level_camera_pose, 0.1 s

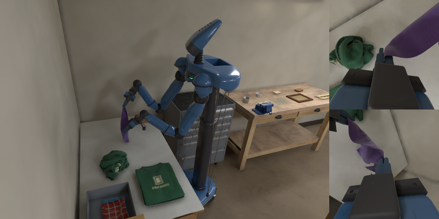R -326 856 1628, -51 81 -28, -85 -53 0, 2. L -290 1006 1470, -68 73 2, 28 24 93, 6. Base. Camera 1206, 1 48 88, 100 -3 0
R418714657449581472415447500002 L428751617432573502528524593006 B500500500

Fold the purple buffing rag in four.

R418715659449580470416446499003 L427748617438578501537529588004
